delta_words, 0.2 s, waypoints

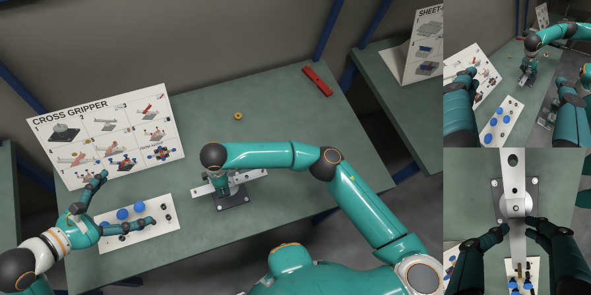R 3 1004 324, 8 100 0, 31 -2 -95, 24, tips 0 -21 144, 12 20 146, -12 20 146. L -212 705 193, 57 48 66, 75 2 -66, 126, tips 0 75 145, 12 -74 147, -12 -74 147. Base. Camera 1108, 1 91 41, 100 -1 0

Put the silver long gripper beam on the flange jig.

R down 4 tipnear 1 ccw 1 close 15t500525489i500479491m500480492 L right 0 B500500500
